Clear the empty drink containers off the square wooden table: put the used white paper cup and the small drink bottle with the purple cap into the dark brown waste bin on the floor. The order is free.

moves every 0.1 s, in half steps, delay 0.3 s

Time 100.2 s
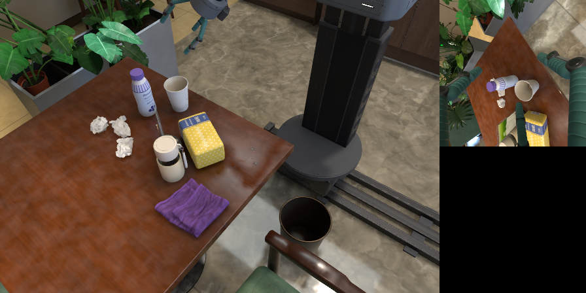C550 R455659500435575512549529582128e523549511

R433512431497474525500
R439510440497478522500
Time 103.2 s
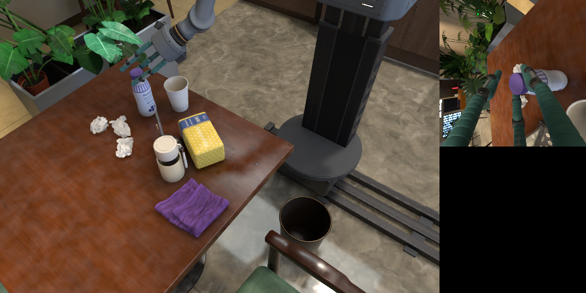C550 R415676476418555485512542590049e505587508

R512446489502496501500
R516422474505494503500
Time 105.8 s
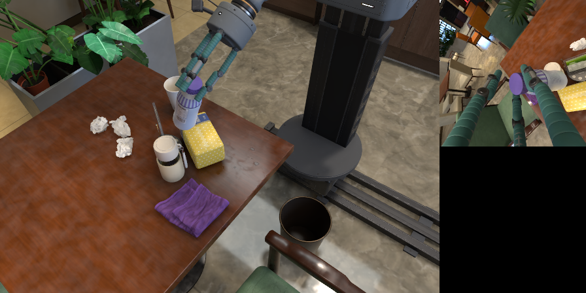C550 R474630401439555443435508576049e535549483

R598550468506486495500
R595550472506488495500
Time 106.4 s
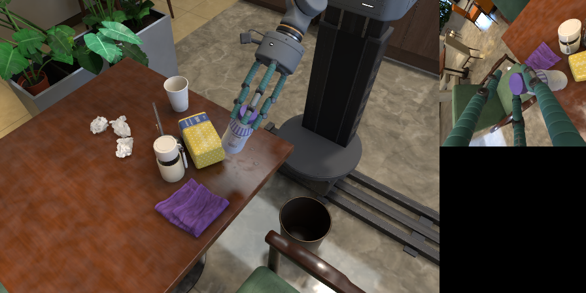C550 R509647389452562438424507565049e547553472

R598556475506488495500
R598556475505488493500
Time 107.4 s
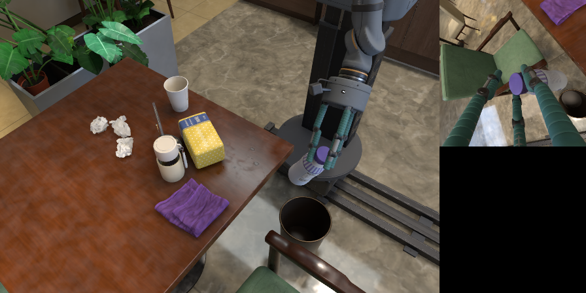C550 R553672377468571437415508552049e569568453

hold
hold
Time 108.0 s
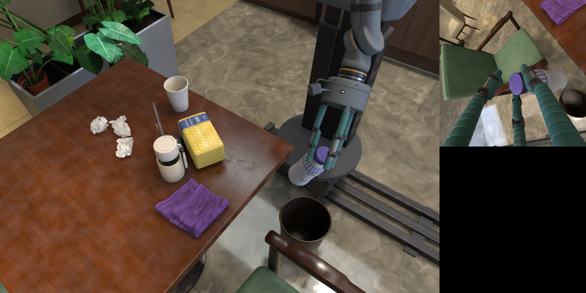C550 R553672377469571437415508551049e569568454

hold
R500504500
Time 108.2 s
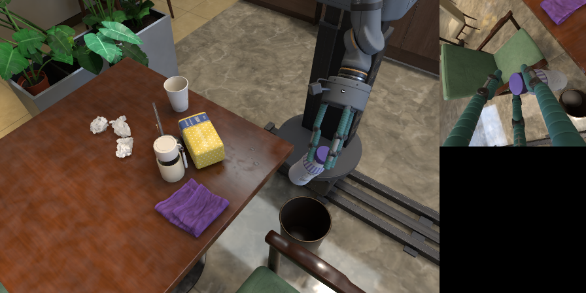C550 R553672378469571437415508551049e569568454

R500510500e499514504
R500518500e499522504
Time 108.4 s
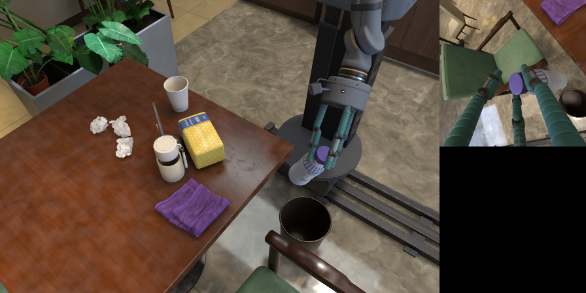C550 R553672378469571437415508551049e569568454

R500526500e500526500
R498530499e499530502
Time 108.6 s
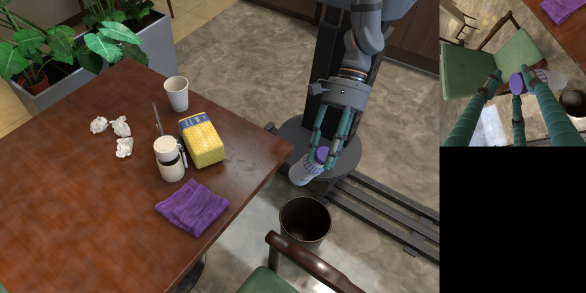C550 R553673378469571437415508551049e569568454

R498538499e499538502
R499544502e500542497
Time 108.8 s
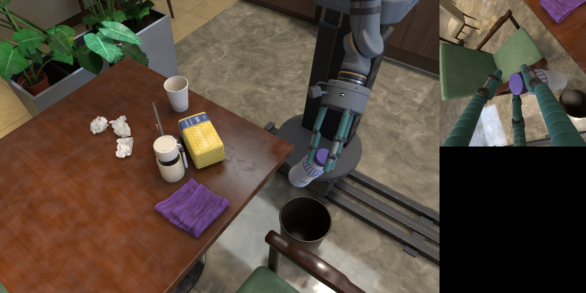C550 R553675378469571437414508551049e569571454

R500550500e501548498
R500548500e500548500
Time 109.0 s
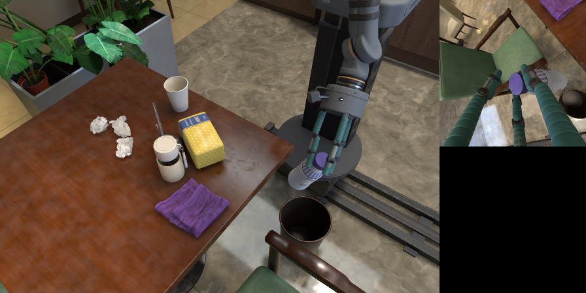C550 R553679377469571437415508551049e569574454

R500542500e500542500
R500540500e500540500
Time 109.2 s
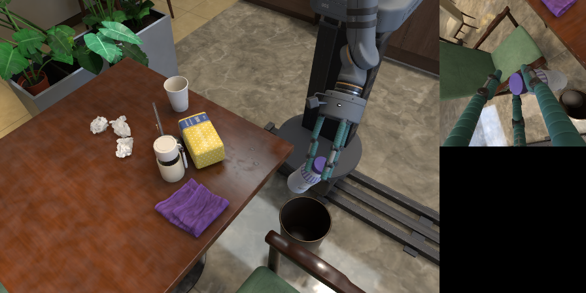C550 R553684377469571437415508551049e569579454

R500536500e500536500
R500530500e499530502
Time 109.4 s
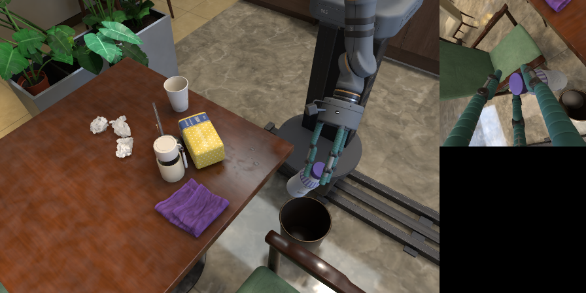C550 R553689377469571437415508551049e569585454

R502534501e500534500
R500544500e501544498
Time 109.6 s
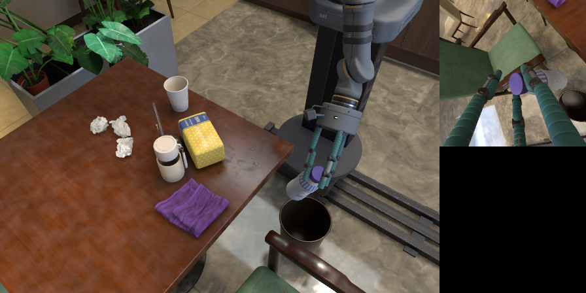C550 R553694377469571437415508551049e569589454

R500540500e500540500
R500538500e500538500
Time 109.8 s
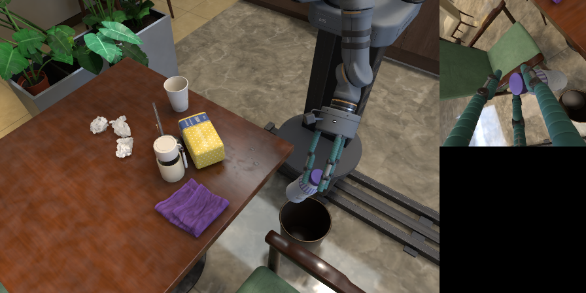C550 R553697377469571437415508551049e569593454

R500540500e500542500
R500542500e500542500
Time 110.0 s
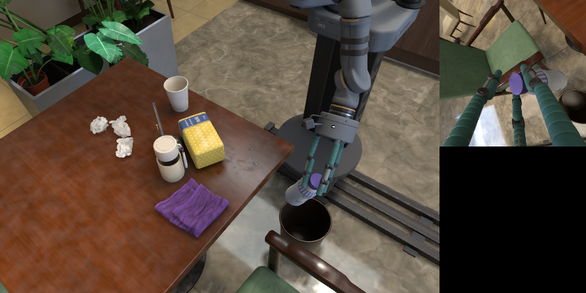C550 R553701377469571437415508551049e569597454

R500540500e500540500
R500538500e500538500
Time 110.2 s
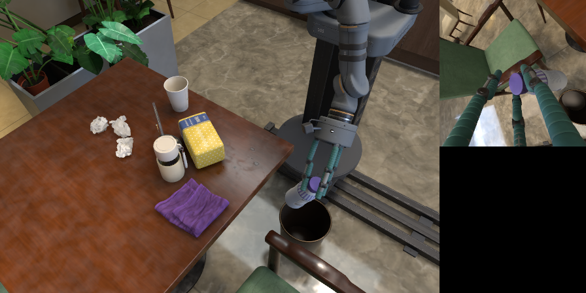C550 R553706377469571437415508551049e569601454

R500538500e500538500
R500538500e500538500
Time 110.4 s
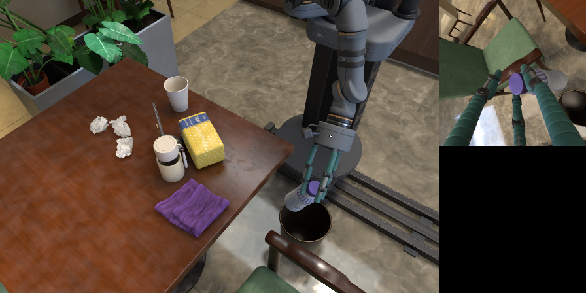C550 R553710377469571437415508551049e569606454

R500538500e500538500
R500534500e500536500
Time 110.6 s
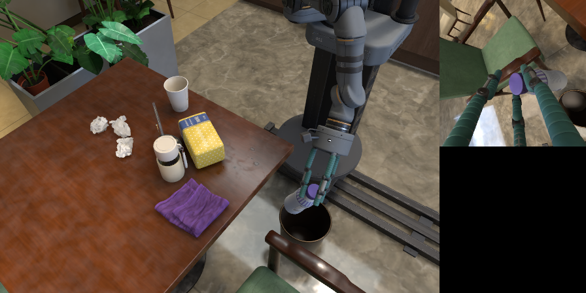C550 R553715377469571437415508551049e569610454

R500534500e500536500
R500536500e500536500
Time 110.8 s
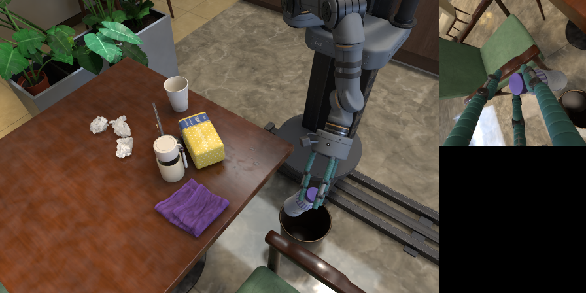C550 R553720377469571437415508551049e569615454

R500534500e500534500
R500532500e500532500
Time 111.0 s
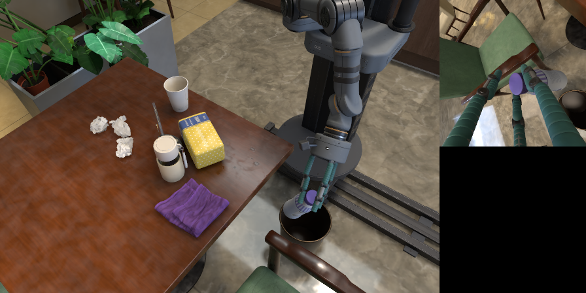C550 R553722377469571437415508551049e569619454

R500532500e500532500
R500532500e500532500
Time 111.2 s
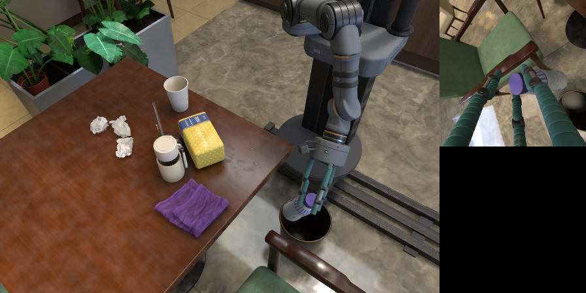C550 R553727377469571437415508551049e569623454

R500530500e499530502
R500538500e500536500
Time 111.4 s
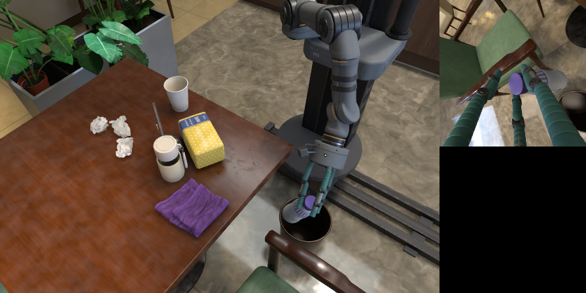C550 R553731377469571437415508551049e569626454

R500538500e500538500
R500536500e500536500
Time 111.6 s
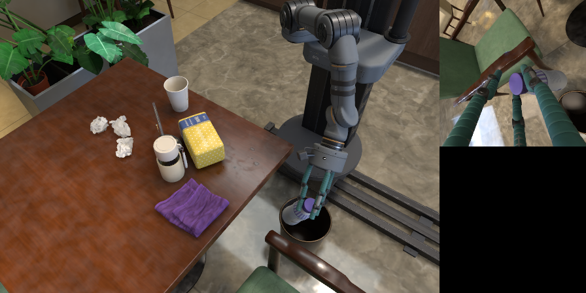C550 R553734377469571437415508551049e569630454

R499538502e500538500
R500536500e500536500
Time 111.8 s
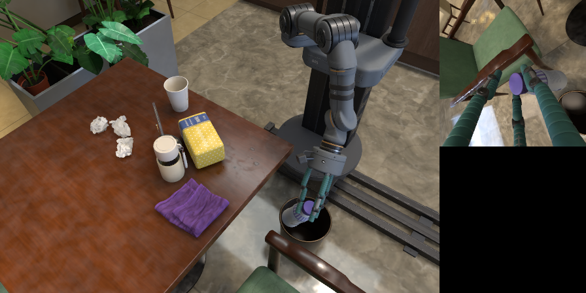C550 R553738377469571437414508551049e569634454

R500530500e500532500
R502532501e500532500
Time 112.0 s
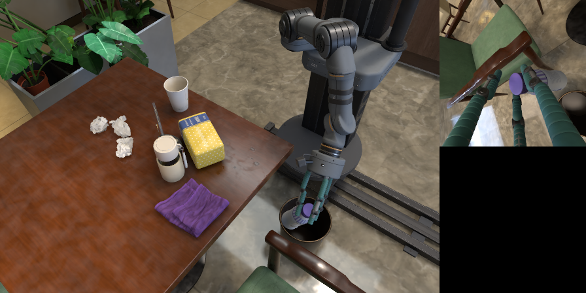C550 R553741377469571437415508551049e569638454

R500540500e500538500
R500538500e500538500
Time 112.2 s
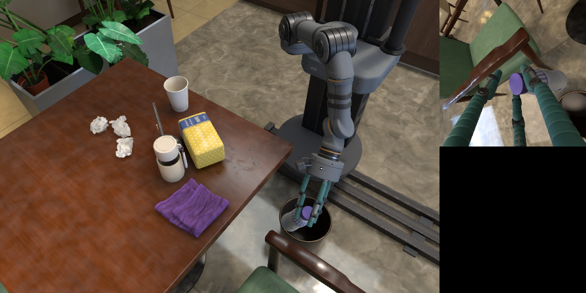C550 R553746377469571437415508551049e569642454

R500534500e500536500
R500532500e499534502
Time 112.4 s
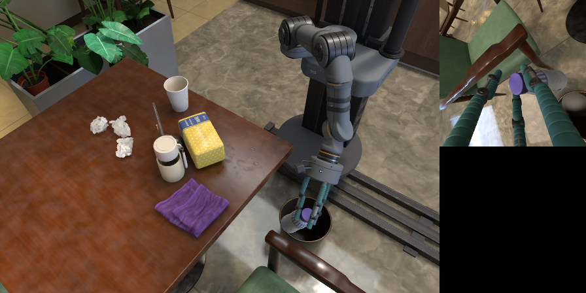C550 R553750377469571437414508551049e569645454

R500528500e499530502
R499520502
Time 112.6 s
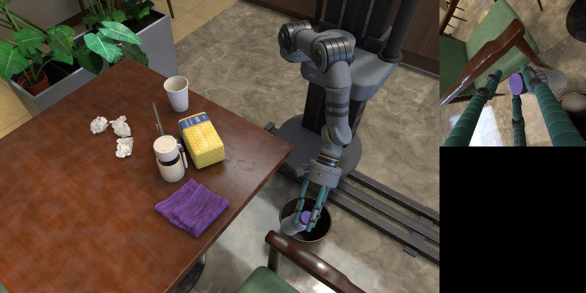C550 R553754377469571437415508551049e569650454

R499512502
Re500506500
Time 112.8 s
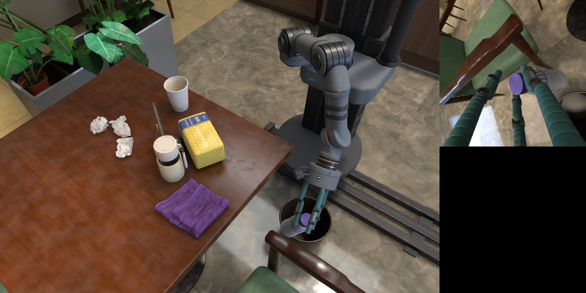C550 R553758377469571437414508551049e569653454

hold
hold
